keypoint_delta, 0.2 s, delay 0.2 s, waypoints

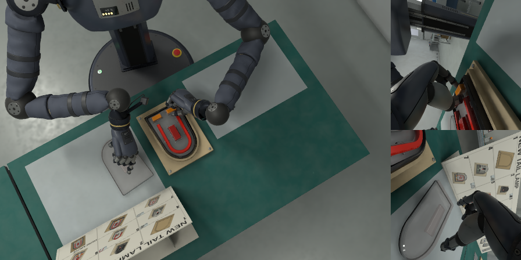R -243 1348 272, -44 84 -31, 58 0 -82, 64, tips 15 -7 124, 15 101 125, 7 44 74, -10 40 66, -22 39 59. L -79 1374 447, -58 79 -18, 42 10 -90, 7, tips 16 -31 124, 15 -62 126, 7 -45 63, -10 -43 56, -22 -42 50. Base. Camera 1426, 0 97 26, 100 0 0

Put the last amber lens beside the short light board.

R499500500499500505504500497t500499500i500500500m500500500r500500501l500500501 L501501500502500494496498508t500505500i499495500m500500501r501501501l501500500 B500500500
